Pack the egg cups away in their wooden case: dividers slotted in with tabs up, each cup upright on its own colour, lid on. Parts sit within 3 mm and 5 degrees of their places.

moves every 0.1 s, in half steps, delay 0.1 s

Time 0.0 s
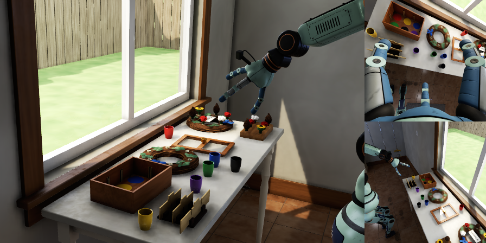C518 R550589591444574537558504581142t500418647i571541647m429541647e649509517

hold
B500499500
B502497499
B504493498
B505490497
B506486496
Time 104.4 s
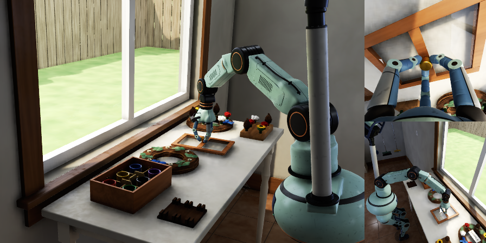C518 R536674722500600500467500594019t500484646i516509646m485509646e567568652

R500410500500494500500t500527483i466480472m534481472
R500390497498488499500t500530480i463478468m537479468
R494384484498482499500t500531478i462477465m538478465
R482396466500478500500t500531479
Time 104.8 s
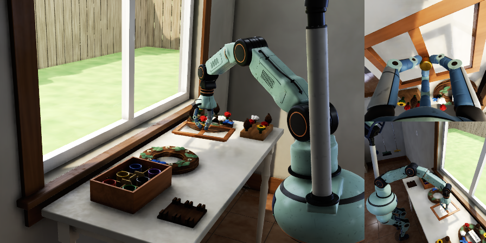C518 R536652721500600500462500592018t500484646i515509646m485509646e569556646

R464426436500472500500
R448462410500470500500
R441482395498468499500
R441486393498466499500
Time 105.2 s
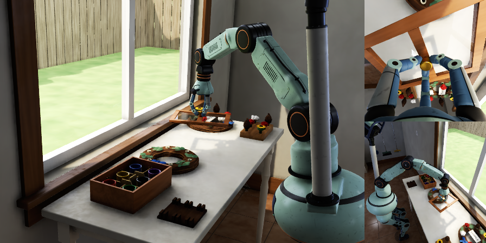C518 R527639706500600501443499582018t500484646i515510646m485509646e567543633

R441488395500464500500
R441490395499462502500
R442490394497462500500
R442492394498460499500
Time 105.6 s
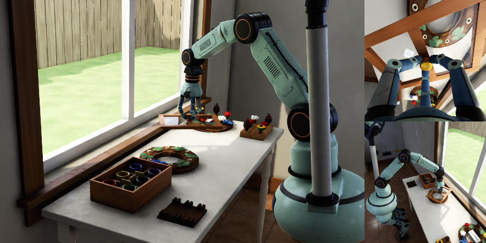C518 R514637683500600500423500563018t500484646i515510646m485509646e564535621

R441494395500460500500
R440494394500460500500
R441496393498460499500
R441498393497460500500
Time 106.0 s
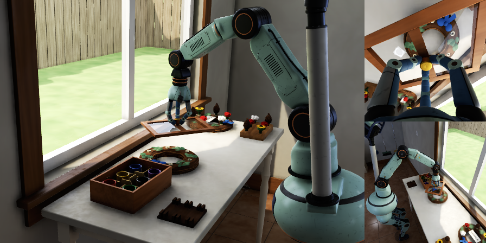C518 R501636660500600501407500538018t500484646i515510646m485509646e560531610

R440502394499462502500
R441502395499464502500
R441506393498464499500
R441508395498466499500
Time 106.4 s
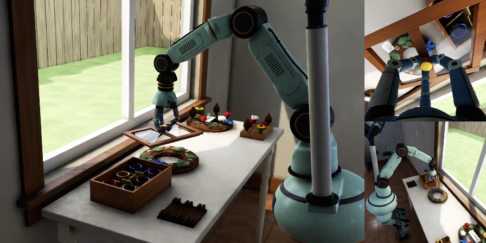C518 R490636640500600501401500513018t500484646i515510646m485509646e557531603

R441510395499468502500
R441512395499472502500
R440512394499474502500
R443514399499478502500
